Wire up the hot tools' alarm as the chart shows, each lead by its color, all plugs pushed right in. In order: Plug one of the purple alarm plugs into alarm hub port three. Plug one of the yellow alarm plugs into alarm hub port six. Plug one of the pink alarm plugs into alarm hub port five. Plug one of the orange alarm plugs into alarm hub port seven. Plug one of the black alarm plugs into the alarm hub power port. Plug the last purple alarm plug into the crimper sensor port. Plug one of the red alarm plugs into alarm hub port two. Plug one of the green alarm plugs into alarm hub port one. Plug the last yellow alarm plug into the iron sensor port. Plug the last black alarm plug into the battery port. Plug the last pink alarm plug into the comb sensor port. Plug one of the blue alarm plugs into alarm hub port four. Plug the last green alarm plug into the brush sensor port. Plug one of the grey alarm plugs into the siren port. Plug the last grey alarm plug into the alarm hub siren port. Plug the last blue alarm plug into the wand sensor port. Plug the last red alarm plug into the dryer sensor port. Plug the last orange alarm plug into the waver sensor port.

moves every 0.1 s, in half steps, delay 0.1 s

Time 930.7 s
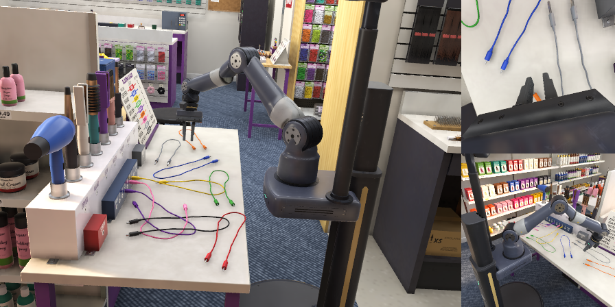C520 R462649694503594465400499490022e515557660

R524504588502462500500
R517504560502474500500
R508502524
R502498502
hold
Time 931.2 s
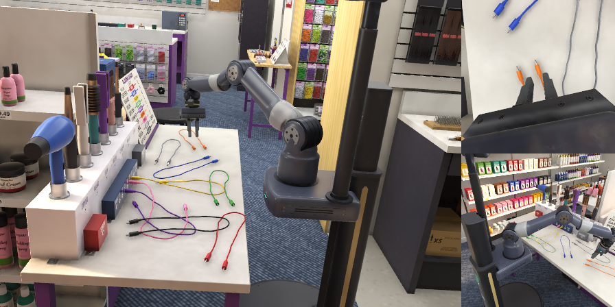C520 R466649707509594467404499471022e514567667

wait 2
R500498498
R500498496
hold
R500498498
hold
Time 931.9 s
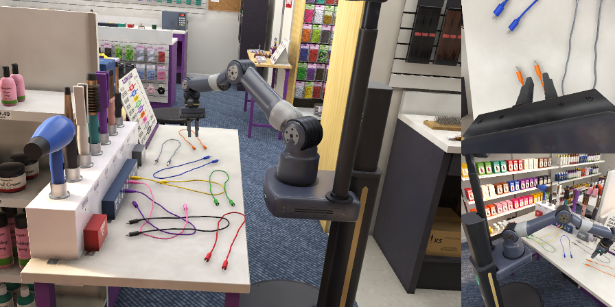C520 R465649707509594467404500471022e514567667

hold
R506526488500496502500
R510550478500492502500
R508554480
R506542490502498500500
R504530494
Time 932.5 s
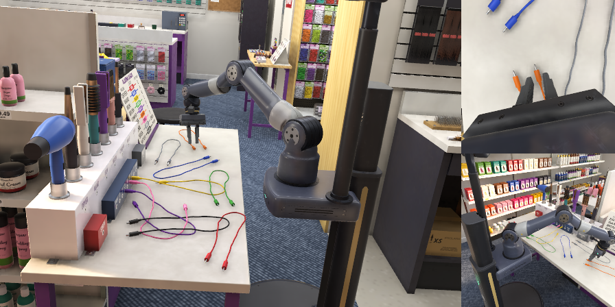C520 R466659704510594468405499468022e513568667

R500514498
hold
R502502498
R502502498500498500478
hold
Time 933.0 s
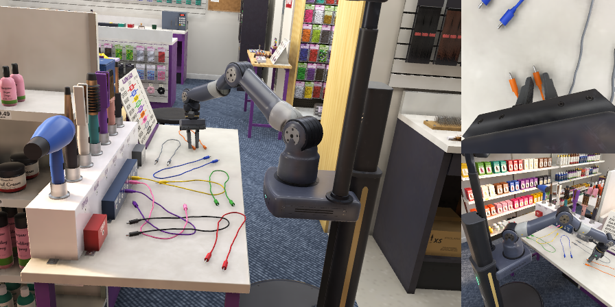C520 R467662703510594468405499468022e513569667

hold
R500502498
hold
hold
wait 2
R500462492500504500500
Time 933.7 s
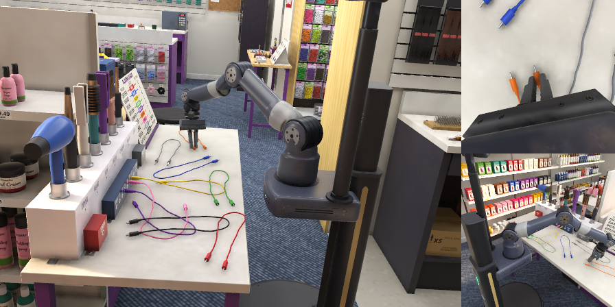C520 R467662703511594468406500467011e512569667

R498426480500512500500
R493424448500536500500
R488452414500558500500
R486476398500570500500
R484490392500576500500
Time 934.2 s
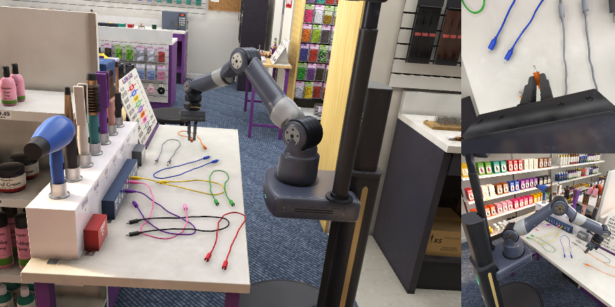C520 R464648687498594467400499506011e518550656

R482496388498580500500
R484496390498578500500
R484496392500578500500
R484498394500578500500
R486498394498578500500
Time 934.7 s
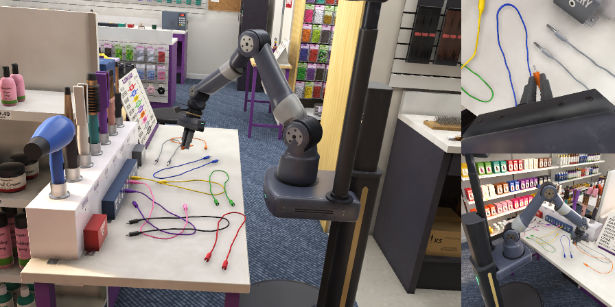C520 R459648657475594477431500572011e524534637

R486498398498578500500
R484496402500572500500
R482496404500566500500
R476498402500554500500
R466496397498542502500
